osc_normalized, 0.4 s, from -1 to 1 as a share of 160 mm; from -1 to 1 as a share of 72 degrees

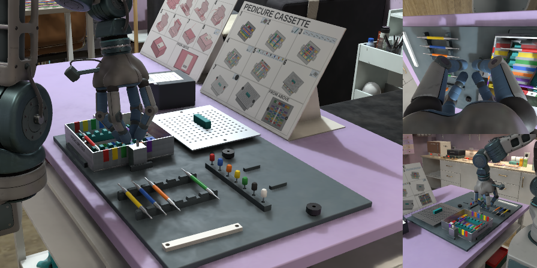R 393 -47 105, 2 -28 -96, 71 68 -18, 20, tips 0 -20 157, 19 0 158, 0 19 157, -19 0 158. Base. Camera -19 -1006 544, 48 79 -39, 86 -51 2

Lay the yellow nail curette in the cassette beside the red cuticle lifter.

[-0.058, -0.150, 0.003, 0.035, -0.018, -0.221, 0.75, 0.000, 0.000, 0.000, 0.000, 0.000, 0.000, 0.000, 0.000, 0.000, 0.000, 0.000, 0.000, 0.000, 0.000, 0.000]
